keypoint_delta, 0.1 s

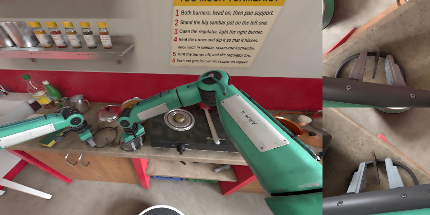R -133 558 326, 9 99 -9, -75 1 -66, 33. L -406 562 351, 0 100 0, -69 0 72, 34. Base. Head -1 40. Camera 1363, 0 65 76, 100 0 0

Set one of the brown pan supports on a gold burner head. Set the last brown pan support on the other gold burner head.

R500504499500500501500500501 L500503500501499500501499500 B500500500
